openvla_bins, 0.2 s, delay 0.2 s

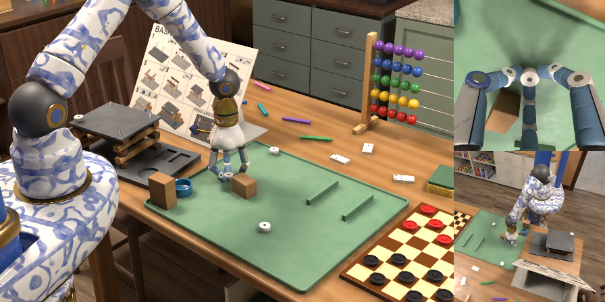R 5 61 1583, 4 88 48, 81 -31 50, 21, tips 0 -18 146, 17 10 146, -15 9 146. Base. Camera 840, -4 -87 -48

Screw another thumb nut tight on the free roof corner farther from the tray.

128 128 128 128 128 128 11 128 128 128 128 128 128 128 128 128 128 128 128
